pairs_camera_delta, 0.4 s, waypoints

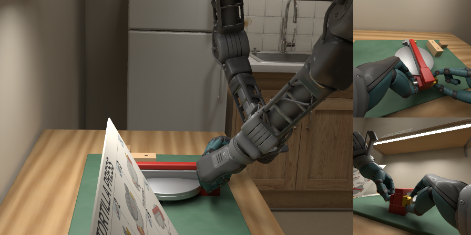R 84 129 1292, -50 66 -56, -67 -70 -23, 9, tips 14 29 124, 18 63 125, 7 44 69, -10 41 61. L 88 149 1217, 9 60 80, 98 -19 3, 6, tips 16 -31 124, 17 -59 125, 7 -44 69, -10 -41 61. Base. Camera 496, 4 -97 -25

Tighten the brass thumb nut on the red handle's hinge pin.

R: position x=-1 y=-2 z=+0 rotation rx=+1.4 ry=+5.0 rz=-20.3 grip=-9 thumb thumb_x=+5 thumb_y=+32 thumb_z=-13 index index_x=+2 index_y=-27 index_z=-12 middle middle_x=+0 middle_y=+0 middle_z=-3 ring ring_x=+0 ring_y=+1 ring_z=-4 | L: position x=+1 y=+0 z=+0 rotation rx=-2.1 ry=-5.3 rz=+20.1 grip=-6 thumb thumb_x=+2 thumb_y=-28 thumb_z=-12 index index_x=+4 index_y=+29 index_z=-14 middle middle_x=+0 middle_y=+0 middle_z=-3 ring ring_x=+0 ring_y=-1 ring_z=-4 | base forward=+0 left=+0 turn_left=+0.0
